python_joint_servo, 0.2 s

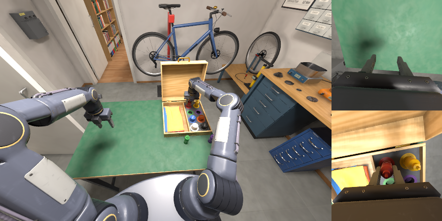R joints 25 63 33 49 -54 68 20, 668 -351 942, 14 -3 -99, -23 -97 0, 31. L joints -21 24 -24 96 -12 62 -4, 467 239 1073, 0 1 -100, -15 -99 -1, 58. Torso joints 585. Base. Head -12 48. Camera 51 -17 1597, 65 -14 -74, -21 -98 0
right.servo_j([0.431, 1.092, 0.576, 0.852, -0.935, 1.189, 0.348])
right.gripper.move(0.031)
left.servo_j([-0.372, 0.421, -0.424, 1.671, -0.212, 1.083, -0.065])
left.gripper.move(0.058)
torso.move(0.585)
base.move(0.000, 0.000, 0.000)
head.move(-0.207, 0.838)

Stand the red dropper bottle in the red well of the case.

right.servo_j([0.435, 1.104, 0.570, 0.855, -0.938, 1.173, 0.350])
right.gripper.move(0.029)
